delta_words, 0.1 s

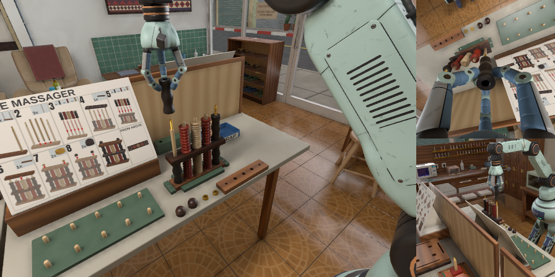R -118 173 561, 0 100 -1, -96 1 27, 27, tips 0 -22 146, 19 11 146, -19 11 146. Base. Camera 1360, -1 53 85, 100 2 0

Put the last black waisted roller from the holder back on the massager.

R right 1 down 11 tipaway 0 close 15t500512495i485491492m515491492 B500500500
